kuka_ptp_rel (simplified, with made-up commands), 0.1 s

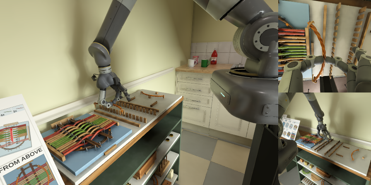R joints 8 42 -5 99 -20 47 95, 599 -151 99, -6 -13 -99, -39 -91 14, 3, tips 0 -15 158, 30 95 176, 0 11 160, -30 95 176. Torso joints 839. Base. Camera 309 518 390, 20 -93 -31, -98 -20 -4

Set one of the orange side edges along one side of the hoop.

PTP_REL {A1 -1.38, A2 0.74, A3 0.13, A4 -0.74, A5 -0.02, A6 0.22, A7 1.41}
GRIP(0.4)
